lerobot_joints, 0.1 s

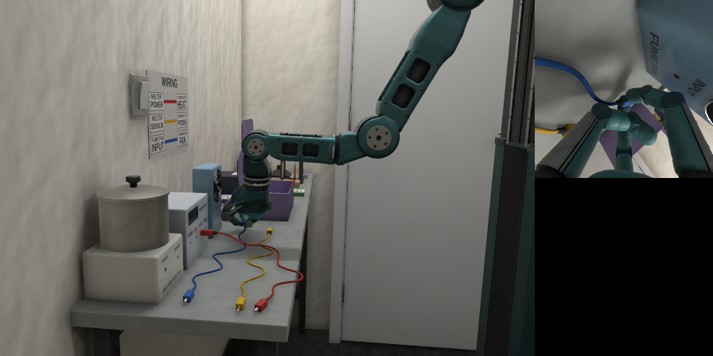R joints -1 20 72 -4 -90 61, 548 -93 821, 34 -61 -71, 35 -62 70, 21, tips 0 29 104, 11 6 148, -13 8 149. Torso joints 733. Base. Camera 363 1014 1130, 10 -98 -17, -99 -11 1
{"j1.pos": -0.6, "j2.pos": 20.1, "j3.pos": 72.4, "j4.pos": -4.0, "j5.pos": -90.3, "j6.pos": 61.1, "grip.pos": 14, "thumb_x.pos": 0.0, "thumb_y.pos": 28.9, "thumb_z.pos": 104.4, "index_x.pos": 10.7, "index_y.pos": 6.2, "index_z.pos": 147.8, "middle_x.pos": -13.1, "middle_y.pos": 7.6, "middle_z.pos": 149.4, "t1.pos": 733.0, "forward.pos": 0.0, "left.pos": 0.0, "turn_left.pos": 0.0}

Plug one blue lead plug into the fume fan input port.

{"j1.pos": 0.5, "j2.pos": 17.1, "j3.pos": 81.6, "j4.pos": -3.6, "j5.pos": -95.8, "j6.pos": 51.0, "grip.pos": 4, "thumb_x.pos": 0.0, "thumb_y.pos": 29.0, "thumb_z.pos": 104.3, "index_x.pos": -2.8, "index_y.pos": -1.9, "index_z.pos": 139.5, "middle_x.pos": 2.3, "middle_y.pos": -1.6, "middle_z.pos": 139.3, "t1.pos": 733.0, "forward.pos": 0.1, "left.pos": 0.0, "turn_left.pos": 0.0}
